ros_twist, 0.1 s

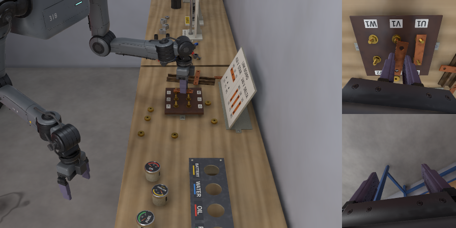R 249 -290 833, 0 0 -100, 0 100 0, 94. L 363 353 879, 1 0 -100, -23 97 0, 21. Base. Camera 927 -953 1775, -35 73 -59, 90 43 -1

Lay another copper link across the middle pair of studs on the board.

right_twist: {linear: {x: 0.000, y: 0.000, z: 0.000}, angular: {x: 0.00, y: 0.00, z: 0.00}}
right_gripper: {position: 0.094}
left_twist: {linear: {x: -0.008, y: -0.022, z: -0.024}, angular: {x: 0.02, y: 0.09, z: 0.55}}
left_gripper: {position: 0.000}
cmd_vel: {linear: {x: 0.000, y: 0.000}, angular: {z: 0.00}}
